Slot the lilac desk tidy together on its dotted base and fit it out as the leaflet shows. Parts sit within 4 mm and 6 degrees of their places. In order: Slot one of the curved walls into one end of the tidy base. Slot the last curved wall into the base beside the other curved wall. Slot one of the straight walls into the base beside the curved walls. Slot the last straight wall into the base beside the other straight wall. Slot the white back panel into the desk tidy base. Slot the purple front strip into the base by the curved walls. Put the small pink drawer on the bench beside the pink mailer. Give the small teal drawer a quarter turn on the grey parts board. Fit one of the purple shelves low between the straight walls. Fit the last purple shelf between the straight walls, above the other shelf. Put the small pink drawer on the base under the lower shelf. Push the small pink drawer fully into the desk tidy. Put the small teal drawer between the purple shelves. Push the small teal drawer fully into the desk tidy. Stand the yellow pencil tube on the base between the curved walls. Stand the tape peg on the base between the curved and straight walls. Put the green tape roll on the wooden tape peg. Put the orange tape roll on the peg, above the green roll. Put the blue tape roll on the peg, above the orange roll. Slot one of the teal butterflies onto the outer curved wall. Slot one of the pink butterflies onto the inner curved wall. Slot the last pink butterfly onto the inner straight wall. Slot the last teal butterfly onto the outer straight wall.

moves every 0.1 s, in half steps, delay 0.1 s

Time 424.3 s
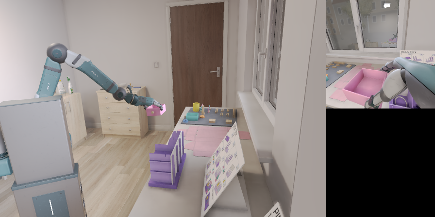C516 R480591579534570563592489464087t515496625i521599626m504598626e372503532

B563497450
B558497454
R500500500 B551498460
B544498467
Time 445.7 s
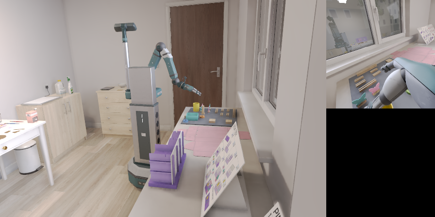C516 R574616787575562525533498406096t515484621i521607624m504610623e491506812

B535500500
B530500500
B524500500
B519500500
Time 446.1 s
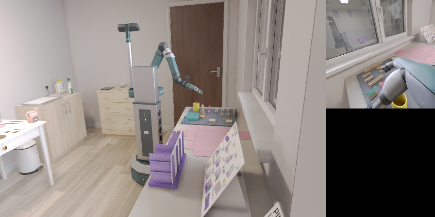C516 R579616801575562525533498406096t515484621i521607624m504610623e497506827

B514500500
B509500500
hold
B500500494
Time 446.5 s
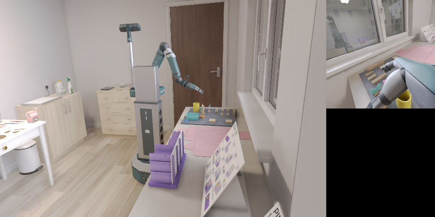C516 R581616805575562525533498406096t515484621i521607624m504610623e499506833

B499500482
B500500467
R500500500 B500500455
R498500499500500500500 B500500444
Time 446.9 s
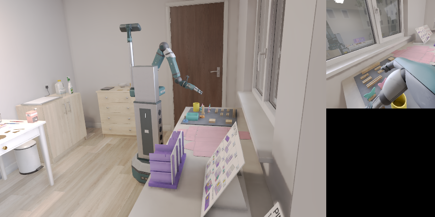C516 R579616798576561521528498404096t515484621i521607624m504610623e499506831

B500500436
B500500430
R501500498 B500500426
B500500426
